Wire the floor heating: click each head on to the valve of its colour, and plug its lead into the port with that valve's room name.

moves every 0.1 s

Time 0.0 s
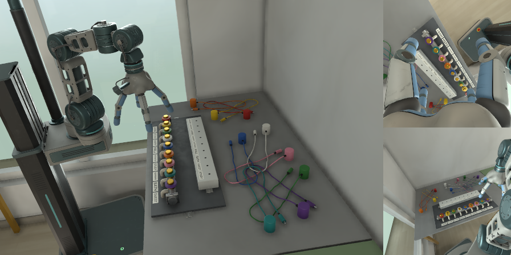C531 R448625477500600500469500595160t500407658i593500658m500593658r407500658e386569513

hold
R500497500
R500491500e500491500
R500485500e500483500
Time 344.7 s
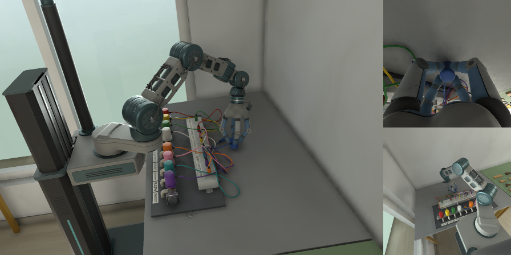C531 R530691528487593467504467406027t500479656i522500657m500526657r476500657e488591519

R500494500
R499485500500499500500
R497473499501498500500
R492460499501495501500
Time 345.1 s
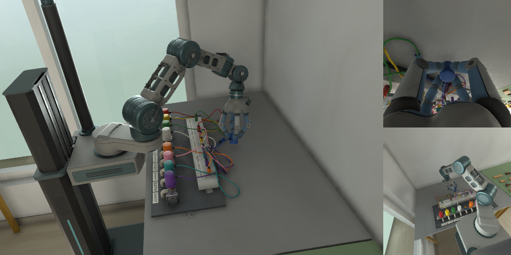C531 R529683527488594467506468406027t500479656i522500657m500526657r476500657e485587518

R485451498502491503500e477475488
R476448498504485505500e470473481
R469449495506479506500
R464458494507474507500
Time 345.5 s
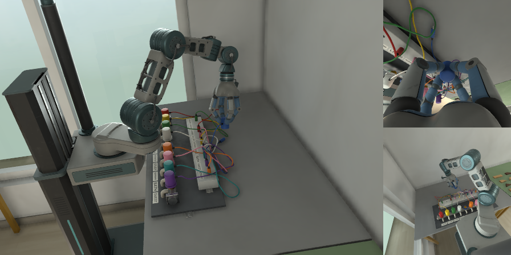C531 R518662526490595471531475408027t500479656i522500657m500526657r476500657e473575510

R463470495507469508500
R464482495508464509500
R464492495509461509500
R464498495509460508500
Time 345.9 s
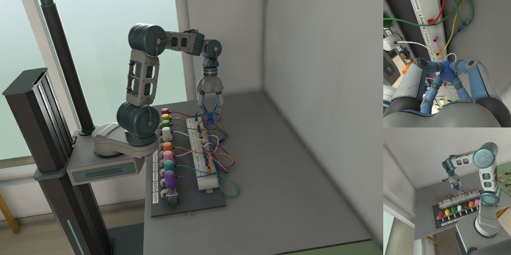C531 R503655523493597478576491435027t500479656i522500657m500526657r476500657e459567496

R463500495509459507500
R464500495509458507500
R464500495509457506500
R464500495509457505500
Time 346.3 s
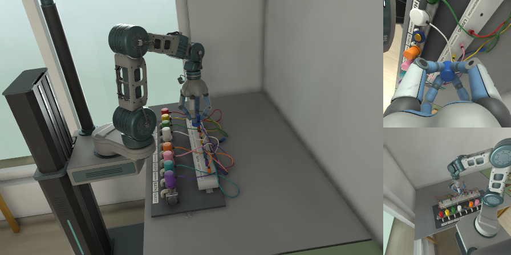C531 R488656521496599486600503491027t500479656i522500657m500526657r476500657e447563483

R463500495508458504500
R464499495507458503500
R465499495507458502500
R464502495507460501500t500530481i455501464m500452463r546501464
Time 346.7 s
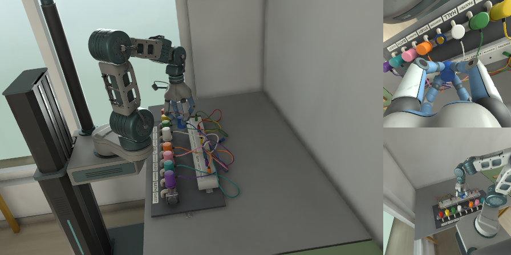C531 R473656519499600495586503551027t500479656i522500657m500526657r476500657e436562470

R463507495506465500500
R466514495504474500500e485502480
R471521496502484500500e490499493
R479523497501492500500e494498502
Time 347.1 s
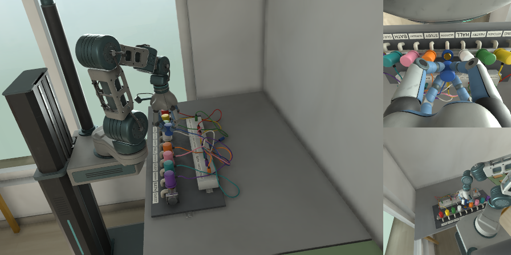C531 R460663517501600500564500577027t500479656i522500657m500526657r476500657e429563461

R489518499i455501464r546501463e498499506
R496511500e500499506
R498504500e500500503
hold
